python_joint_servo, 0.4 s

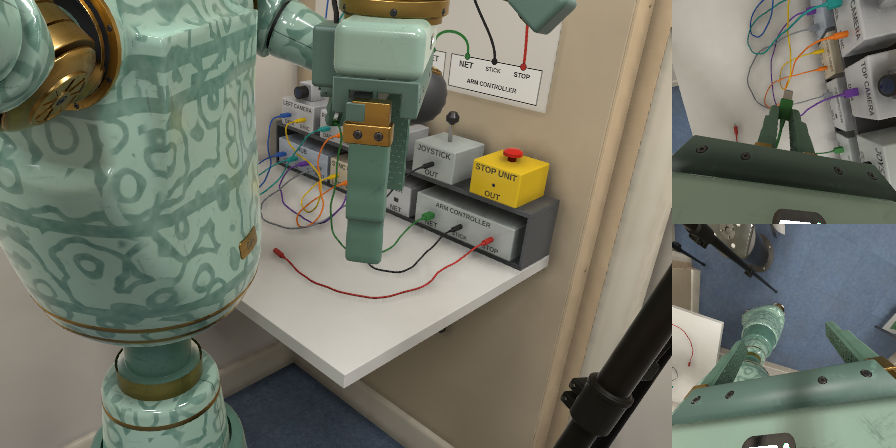R joints 141 64 -118 122 153 -115 92, 349 -298 451, 0 0 -100, 0 -100 0, 110. L joints 70 -2 92 127 -46 -92 23, 138 579 257, -28 31 -91, 86 50 -9, 16. Torso joints 439. Base. Camera 393 -671 611, -17 89 -43, 98 21 4
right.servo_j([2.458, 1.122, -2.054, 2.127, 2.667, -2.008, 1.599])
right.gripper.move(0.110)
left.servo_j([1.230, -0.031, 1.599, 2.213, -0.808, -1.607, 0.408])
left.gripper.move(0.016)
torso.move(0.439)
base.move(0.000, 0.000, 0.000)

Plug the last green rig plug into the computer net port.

left.servo_j([1.249, 0.045, 1.636, 2.214, -0.607, -1.712, 0.075])
left.gripper.move(0.000)
